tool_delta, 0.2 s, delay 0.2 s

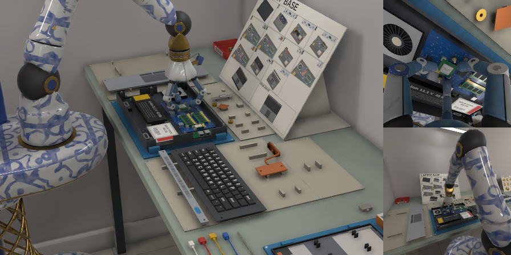R -55 818 1715, 0 100 -1, 36 -1 -93, 43, tips 0 -29 133, 26 15 133, -25 15 133. Base. Camera 832, -1 46 89, 100 3 0

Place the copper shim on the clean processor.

R521505469501500454498t500500500i498499499m501500499 B500500500
